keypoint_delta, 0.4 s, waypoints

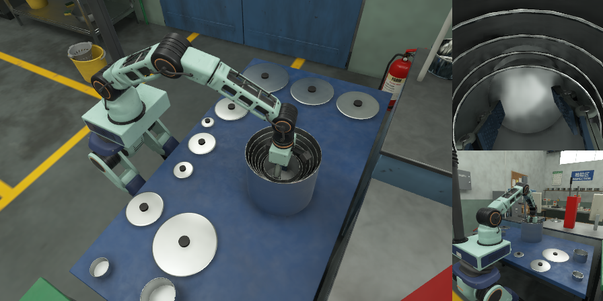R 113 893 610, 0 100 -1, -41 -1 -91, 74. Base. Camera 971, -7 77 64, 100 9 0

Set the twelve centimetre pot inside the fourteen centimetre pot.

R499527500505500505500501496 B500500500
